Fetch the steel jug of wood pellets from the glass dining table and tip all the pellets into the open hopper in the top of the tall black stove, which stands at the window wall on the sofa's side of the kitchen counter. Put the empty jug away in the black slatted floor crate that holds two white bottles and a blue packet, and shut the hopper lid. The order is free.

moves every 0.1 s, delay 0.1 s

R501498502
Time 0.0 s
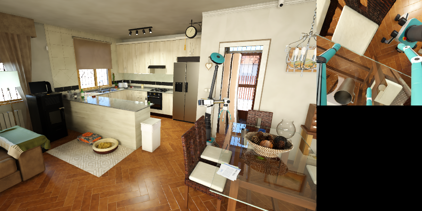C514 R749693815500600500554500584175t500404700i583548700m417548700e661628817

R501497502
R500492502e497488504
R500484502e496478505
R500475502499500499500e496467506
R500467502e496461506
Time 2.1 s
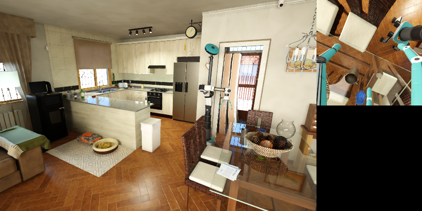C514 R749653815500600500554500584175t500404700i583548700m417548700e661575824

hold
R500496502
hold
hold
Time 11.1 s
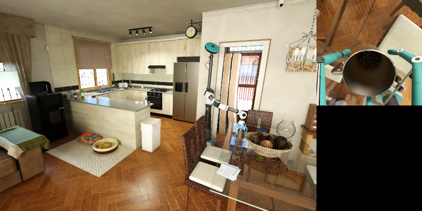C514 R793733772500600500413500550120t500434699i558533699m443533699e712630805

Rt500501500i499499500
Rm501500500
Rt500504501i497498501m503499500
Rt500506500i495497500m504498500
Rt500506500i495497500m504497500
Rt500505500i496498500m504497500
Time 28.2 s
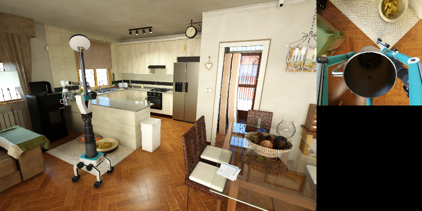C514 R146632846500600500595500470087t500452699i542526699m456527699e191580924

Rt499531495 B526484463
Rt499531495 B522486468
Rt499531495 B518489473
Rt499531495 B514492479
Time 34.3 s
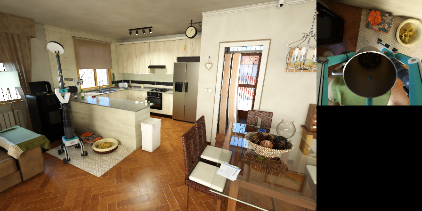C514 R010632999500600500569500427087t500452699i542526699m456527699e089580999

Rt499531495 B510499498
Rt499531495 B505500499
Rt499531495 B505500505
Rt499531495 B510500514
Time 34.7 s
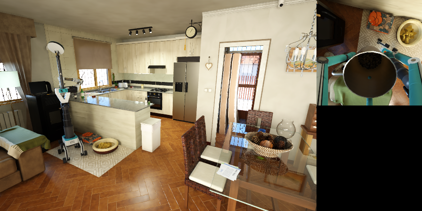C514 R008632999500600500568500427087t500452699i542526699m456527699e087580999

Rt499531495 B517500527
Rt499531495 B526500539
Rt499531495 B534500550
Rt499531495 B541500560
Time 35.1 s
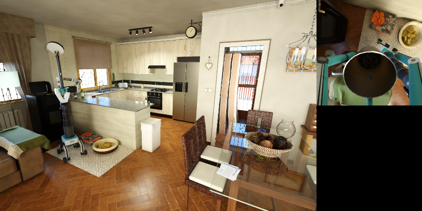C514 R000632999500600500573500431087t500452699i542526699m456527699e073580999

Rt499531495 B545501567
Rt499531495 B550503573
Rt499531495 B554505578
Rt499531495 B556506582
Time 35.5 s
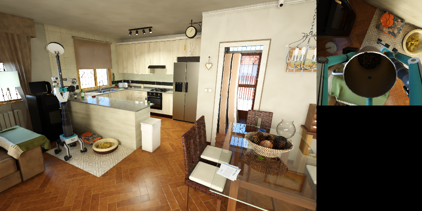C514 R000632999500600500586500448087t500452699i542526699m456527699e022579999

Rt499531495 B557505583
Rt499531495 B557504583
Rt499531495 B556503581
Rt499531495 B553503577
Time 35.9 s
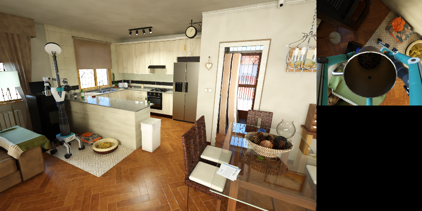C514 R000632999500600500594500467087t500452699i542526699m456527699e000579999

Rt499531495 B549502572
Rt499531495 B543502565
Rt499531495 B537502558
Rt499531495 B531501546
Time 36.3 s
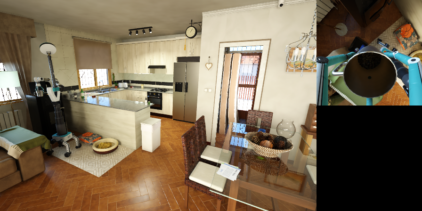C514 R000633999501600501599499487087t500452699i542526699m456527699e000579999

Rt499531495 B524500534
Rt499531495 B515500523
Rt499531495 B507500511
Rt499531495
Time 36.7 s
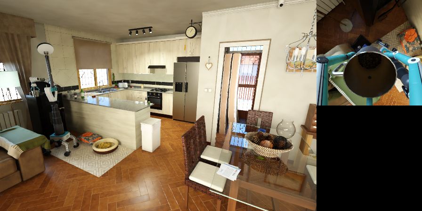C514 R000632999500600500600500498087t500452699i542526699m456527699e000579999

Rt499531495
Rt499531495
Rt499531495
Rt499531495
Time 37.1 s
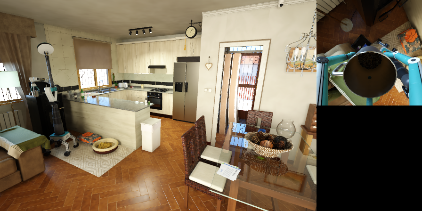C514 R000632999500600500600500498087t500452699i542526699m456527699e000579999

Rt499531495
Rt499531495
Rt499531495
Rt499531495
Rt499531495
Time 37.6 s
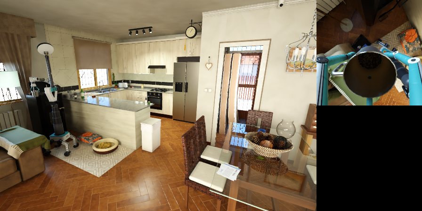C514 R000632999500600500600500498087t500452699i542526699m456527699e000579999

Rt499531495
Rt499531495
Rt499531495
R501500502t499531495
R498499511500501502500t499531495
R493497523501502503500t499531495
R486494540501503506500t499531495
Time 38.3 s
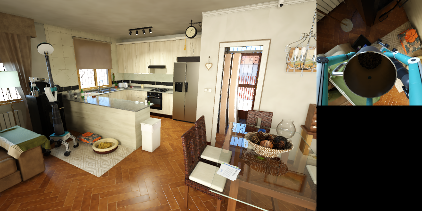C514 R000632999499600500600501498087t500452699i542526699m456527699e000579999

R480492555502505508500t499531495
R476490565502506509500t499531495e527510532
R474490571503506510500t499531495e530510532
R473489572503506511500t499531495
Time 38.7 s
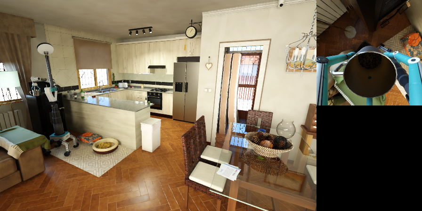C514 R000629999492600502599508493087t500452699i542526699m456527699e000582999

R473489572503506511500t499531495
R473489572503506511500t499531495
R473489572503507511500t499531495
R473490572503507511500t499531495e525512519
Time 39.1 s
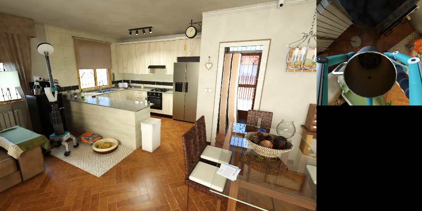C514 R000626999481598505597519488087t500452699i542526699m456527699e000586999

R473490572503507511500t499531495e524511517
R473490572503506511500t499531495i460480490e522509514
R473490572504506511500t499531495
R473490572504506511500t499531495
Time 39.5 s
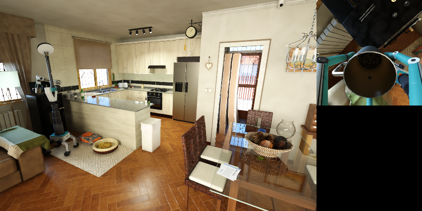C514 R000623999471595509594530481087t500452699i542526699m456527699e000590999

R472490572504507511500t499531495m544474488
R472490572503507511500t499531495
R473490572503506511500t499531495
R473490573503506511500t499531495
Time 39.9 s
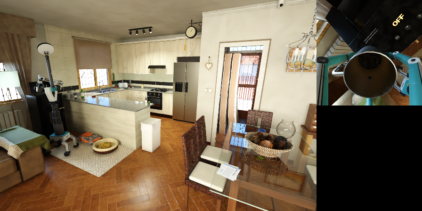C514 R000619999462591515588540476087t500452699i542527699m456527699e000594999

R473490572503506511500t499531495
R473490572503507512500t499531495e504504502
R472491572504507512500t499531495e502503501
R473490572504507512500t499531495e500501500
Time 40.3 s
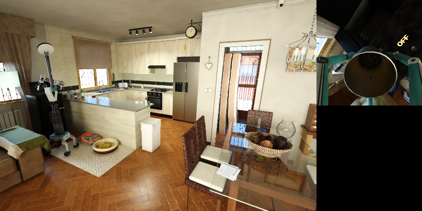C514 R000616999453586519582550472087t500452699i542527699m456527699e000597999

R473490572504506511500t499531495
R472490572503506511500t499531495
R472491571503506511500t499531495
R476493561503506510500t499531495
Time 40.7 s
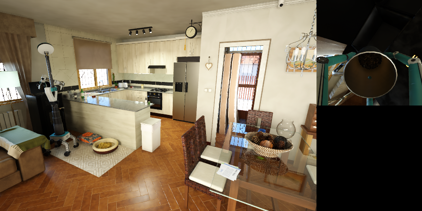C514 R000612999446580525574560469087t500452699i542527699m456527699e000598999

R482494548503505508500t499530495
R490496531502503506500t499531495
Rt499531495
R499499507t499531495
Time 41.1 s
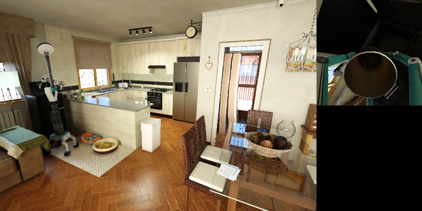C514 R000610999441575530567566467087t500452699i542527699m456527699e000599999

Rt499530495
Rt499530495
Rt499531495
Rt499531495
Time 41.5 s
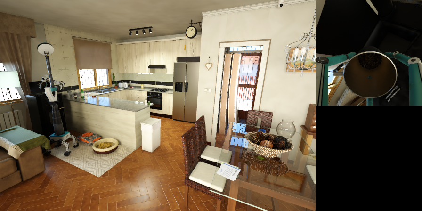C514 R000610999440574530566567467087t500452699i542527699m456527699e000599999

Rt499531495
R502501501t499530495
R502502502t499530495
R503503503t499531495
Rt499531495
Rt499531495
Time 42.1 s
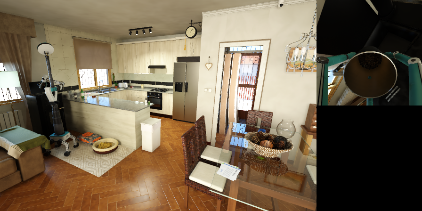C514 R000610999440574530566567467087t500452699i542527699m456527699e000599999

Rt499530495
Rt499530495i461479490
Rt499531495
Rt499531495
R497504505501500503500t499531495
R491509512503500506500t499530495
R481518522506501511500t499530495
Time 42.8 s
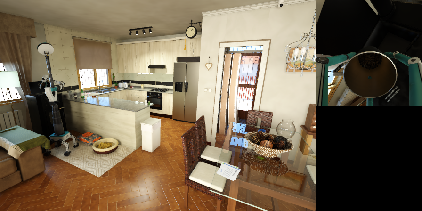C514 R000611999440574530566567467087t500452699i542527699m456527699e000599999

R473525532508502516500t499531495
R467530537510502519500t499531495
R464532539511501521500t499531495
R466530535512501522500t499530495
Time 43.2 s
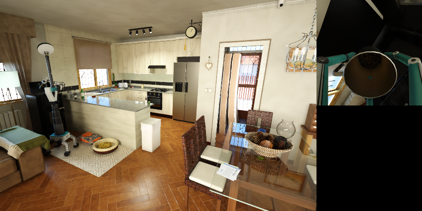C514 R000616999432563536556577471087t500452699i542527699m456527699e000603999

R469527530512501522500t499530495
R474523523512500523500t499530495
R478519517512499522500t499530495
R482515511512499522500t499530495
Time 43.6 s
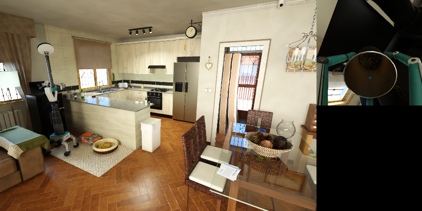C514 R000623999419539544534592481087t500452699i542527699m456527699e000611999

R485511508512499522500t499530495
R488509505511499521500t499530495
R491507504510499519500t499530495e482522493
R493499504510499518500t499530495e481521492
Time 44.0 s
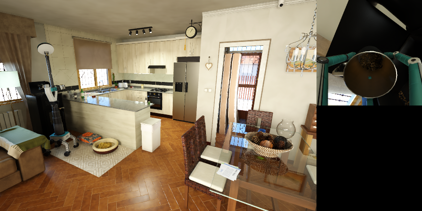C514 R000624999414518547515598491087t500452699i542527699m456527699e000616999

R494487503509499517500t499530495
R495477503509499516500t499530495
R496471504508499515500t499530495
R497470503508499514500t499530495
